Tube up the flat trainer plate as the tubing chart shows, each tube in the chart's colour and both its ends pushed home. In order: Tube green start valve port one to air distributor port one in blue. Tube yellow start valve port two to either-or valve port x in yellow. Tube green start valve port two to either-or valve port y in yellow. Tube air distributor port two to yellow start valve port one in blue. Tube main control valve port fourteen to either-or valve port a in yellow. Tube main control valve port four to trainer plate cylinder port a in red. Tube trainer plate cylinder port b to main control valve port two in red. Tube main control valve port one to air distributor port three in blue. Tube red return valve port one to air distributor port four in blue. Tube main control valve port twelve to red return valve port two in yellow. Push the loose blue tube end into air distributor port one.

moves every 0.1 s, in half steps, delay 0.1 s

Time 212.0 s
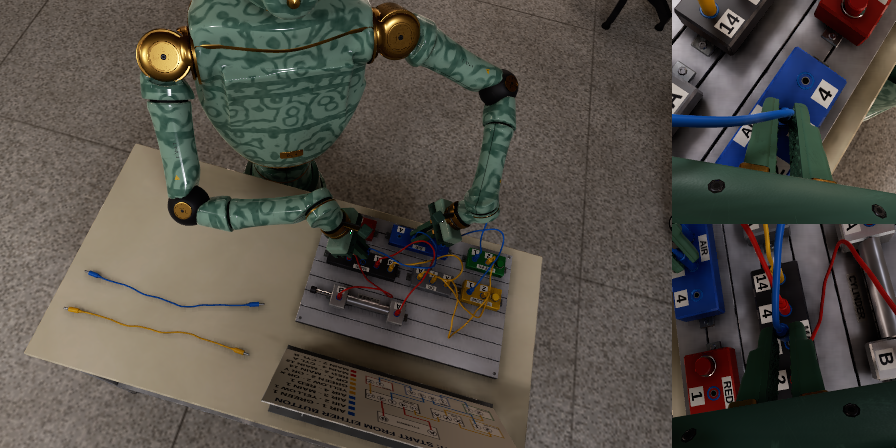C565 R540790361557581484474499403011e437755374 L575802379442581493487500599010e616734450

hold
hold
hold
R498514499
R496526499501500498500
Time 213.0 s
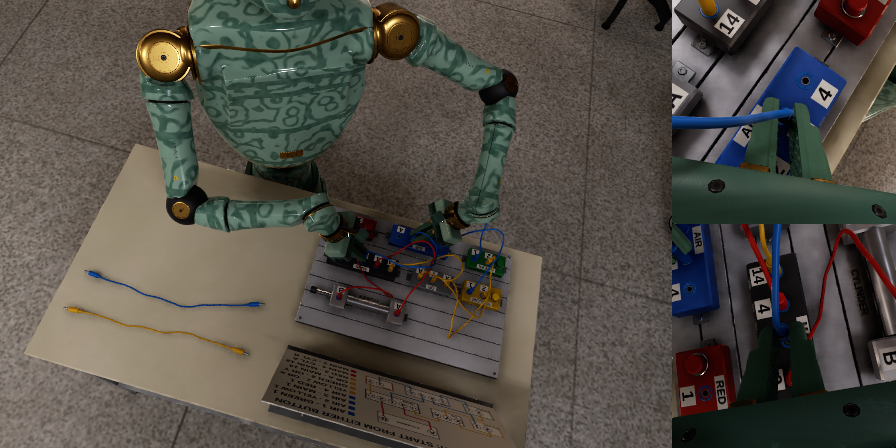C565 R539795361558580485475500403011e435757375 L575802379442581493487500599010e616734450

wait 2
R503502499498502499500
R504506501
R503510502
R500512500
R500512500
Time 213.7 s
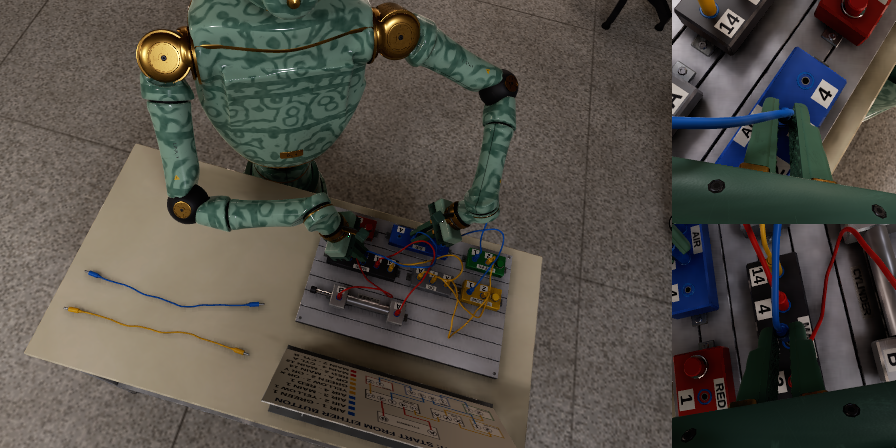C565 R539797361558580484474500403011e435758376 L575802379442581493487500599010e616734450

R501510498
R501510498
R498512499
R498512499
R501512498
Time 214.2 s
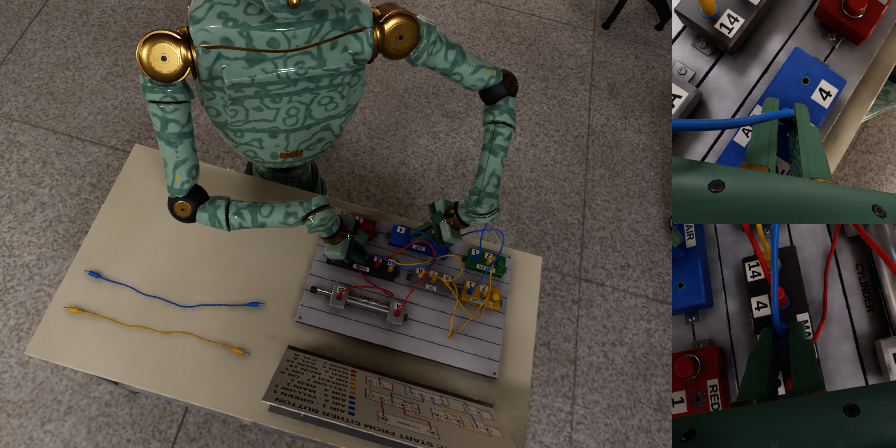C565 R539799361558580484474499403011e435758377 L575802379442581493487500599010e616734450

R500512500
R500516500
R500520500
R500526500
R501500498502500501500 L501502498500500500500
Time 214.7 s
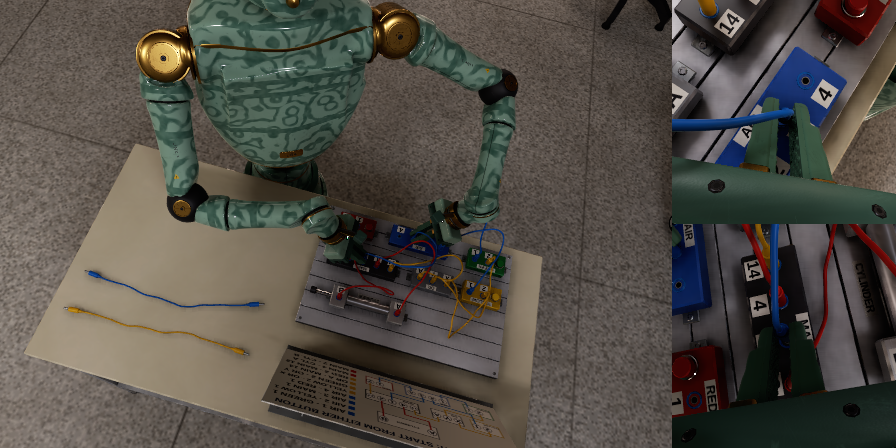C565 R539800361560579483474499403011e435759377 L575802379443582492487500599010e616734450

hold
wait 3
R500502500
hold
R500506500
R500510500501500503500
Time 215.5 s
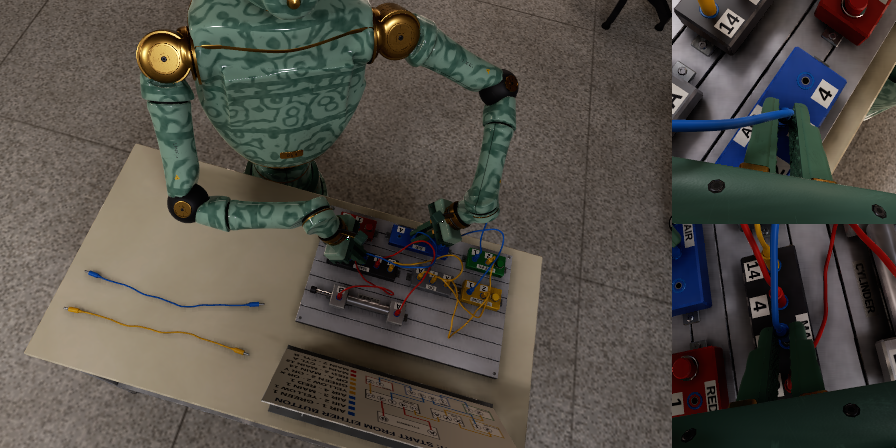C565 R539800361559579484474500403011e435759377 L575802379443582493487500599010e616734450

R500512500
hold
R500512500502500501500
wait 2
R500510500
R500506500
R500502500
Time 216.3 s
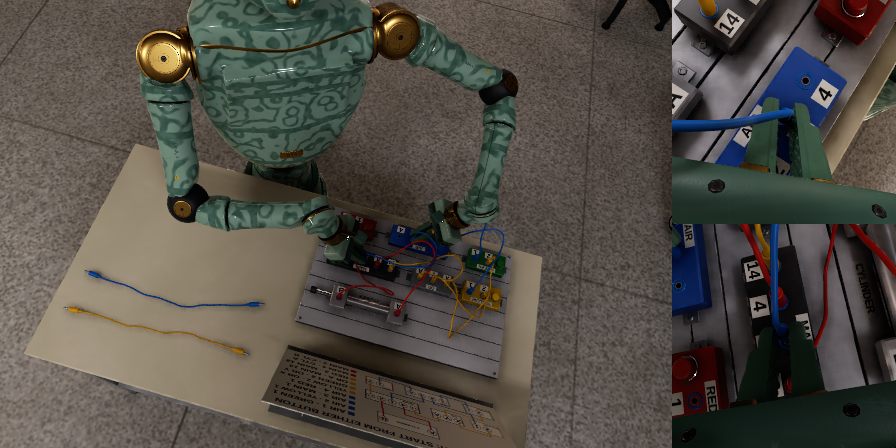C565 R540800361559579484474499403011e435759377 L575802379443582492487500599010e616734450

R500498500
R500494500
R500490500
R500492500
R500494500
